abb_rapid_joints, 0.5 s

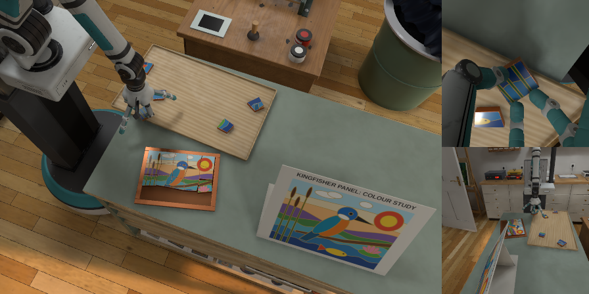R joints -3 15 140 0 25 -147, 395 18 58, 0 0 -100, -87 49 0, 37, tips 0 -26 147, 112 -36 129, 14 22 148, -15 24 149, -112 -36 129. Torso joints 683. Base. Camera 842 -515 1113, -11 42 -90, 94 34 4
MoveAbsJ [-2.8,15.3,139.9,0.0,24.8,-147.5], vmax, fine, tool0;
g_MoveTo 37.2;
Set_thumb [0.0,-25.5,146.9];
Set_index [112.1,-36.0,129.5];
Set_middle [14.5,21.6,148.5];
Set_ring [-14.9,24.1,148.5];
Set_little [-112.0,-36.1,129.3];
Set_torso [682.6];
Set_base [0.0,0.0,0.0];

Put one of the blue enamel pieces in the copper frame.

MoveAbsJ [14.5,22.8,126.6,0.1,30.5,-146.3], vmax, fine, tool0;
g_MoveTo 22.0;
Set_thumb [0.0,-7.0,137.0];
Set_index [112.0,-35.9,129.5];
Set_middle [10.2,9.2,143.1];
Set_ring [-12.2,10.4,143.3];
Set_base [0.0,-0.2,0.0];
